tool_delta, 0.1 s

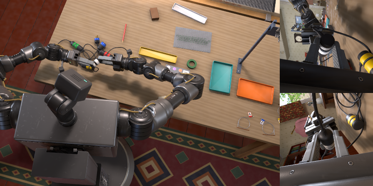R -132 1461 710, -97 15 21, 14 99 -6, 29. L -183 1463 686, 96 10 -26, -6 99 14, 27. Base. Camera 1571, 5 94 34, 100 -5 0

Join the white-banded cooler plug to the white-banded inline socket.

R490499508501497500471 L492499506500497500473 B500500500
